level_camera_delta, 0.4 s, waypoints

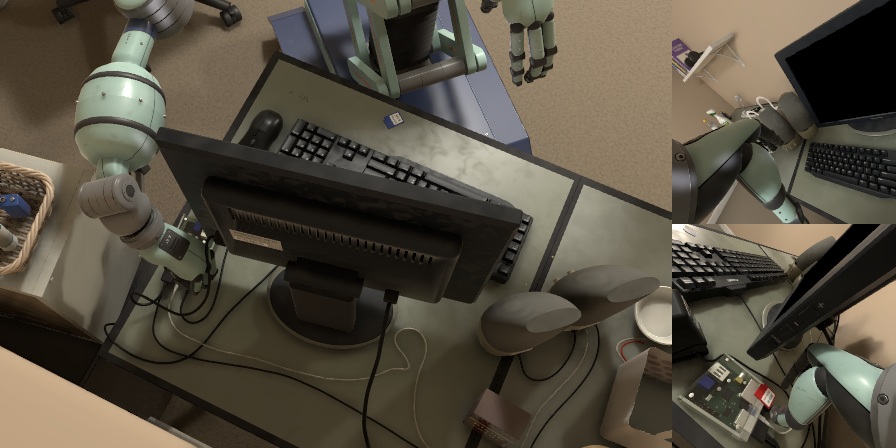R -248 1185 362, -15 98 -14, 93 10 -34, 15, tips 15 25 124, 15 68 125, 7 43 74, -10 40 66. L 210 911 604, 0 100 0, -33 0 94, 96, tips 15 12 123, 21 -106 124, 4 -106 125, -13 -107 122. Camera 1240, -2 94 35, 100 2 0

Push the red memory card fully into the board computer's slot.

R499520501493503494501t500500500i500500500m500500500r500500500 L500500500
